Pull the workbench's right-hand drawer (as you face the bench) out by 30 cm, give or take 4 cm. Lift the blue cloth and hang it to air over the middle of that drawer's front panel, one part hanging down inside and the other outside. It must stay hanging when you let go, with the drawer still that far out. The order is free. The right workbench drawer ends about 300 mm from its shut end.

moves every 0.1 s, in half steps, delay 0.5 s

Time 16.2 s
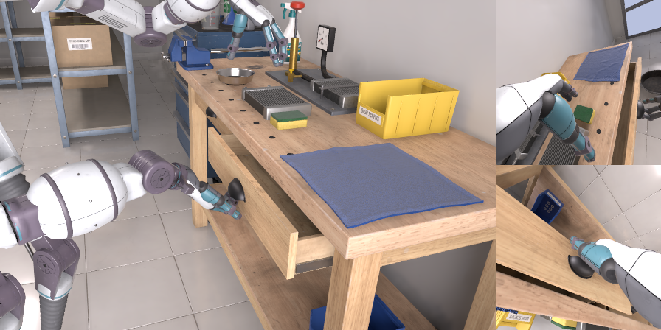C525 R492627502580485558502597523000t583618599i533600629m506605637e361605399 L503557555500600500409500542119t521514652i530370654m506370654e412553644

R416502468m501499500e414488470
R442500476e432496489
R460500483e450496493
R468506487i500500501e463494491
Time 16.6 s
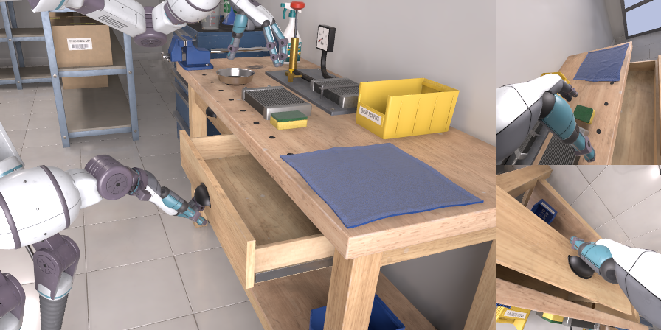C525 R470627494580485558502597523000t583618599i533600629m506605637e340605390 L503557555500600500409500542119t521514652i530370654m506370654e412553644

R478526491e474498499
R486548495e475510517
R475550487i501501500m499500500
R457536473i500501500m499501500
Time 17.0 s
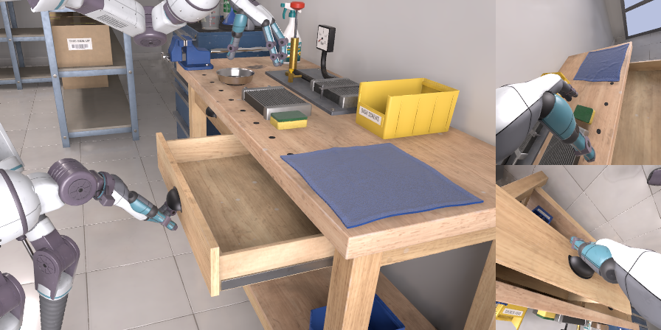C525 R455627488580485558502597523000t583618599i533600629m507605637e322604384 L503557555500600500409500542119t521514652i530370654m506370654e412553644

R436520458
R426510455e419470473
R446504468
hold
